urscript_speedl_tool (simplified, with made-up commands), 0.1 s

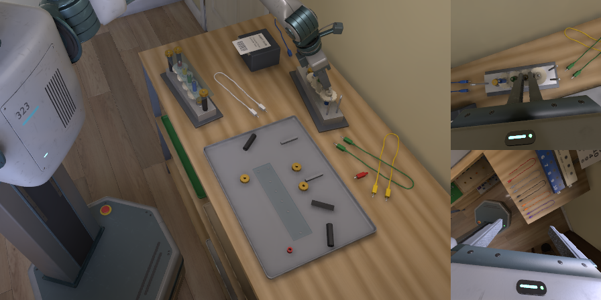R -312 562 39, 0 100 0, -26 0 -97, 128. L 289 907 929, 41 91 10, 24 0 -97, 13. Base. Camera 1789, -2 80 59, 100 2 0

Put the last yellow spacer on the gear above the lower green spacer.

right: speedl(in_tool([0.000, 0.000, 0.000, 0.00, 0.00, 0.00]), a=5)
right: rq_move(0)
left: speedl(in_tool([0.000, 0.000, 0.000, 0.00, 0.00, 0.00]), a=5)
left: rq_move(199)
set_base([0.000, 0.000, 0.00])
